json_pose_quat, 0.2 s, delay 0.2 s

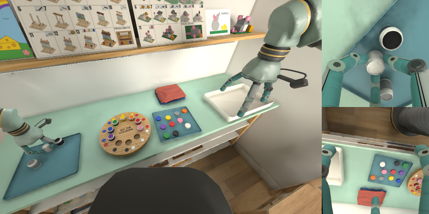R 423 -305 1114, 0 0 -100, 0 100 0, 142, tips 0 -82 147, 71 41 147, -71 41 147. L 394 607 815, 0 0 -100, 14 -99 0, 29, tips 0 23 146, 20 -11 146, -18 -10 146. Base. Camera 107 0 1380, 72 -1 -69, -1 -100 0
{"right": {"position": [0.423, -0.305, 1.114], "rotation": [0.001, 0.000, -1.000, 0.000], "gripper": 0.142, "thumb": [0.000, -0.082, 0.147], "index": [0.071, 0.041, 0.147], "middle": [-0.071, 0.041, 0.147]}, "left": {"position": [0.394, 0.607, 0.815], "rotation": [0.001, 0.998, 0.070, -0.002], "gripper": 0.029, "thumb": [0.000, 0.023, 0.146], "index": [0.020, -0.011, 0.146], "middle": [-0.018, -0.010, 0.146]}, "base": [0.000, 0.000, 0.000]}

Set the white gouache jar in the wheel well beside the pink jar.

{"left": {"position": [0.397, 0.588, 0.854], "gripper": 0.014, "thumb": [0.000, 0.011, 0.141], "index": [0.004, -0.003, 0.139], "middle": [-0.003, -0.002, 0.139]}}
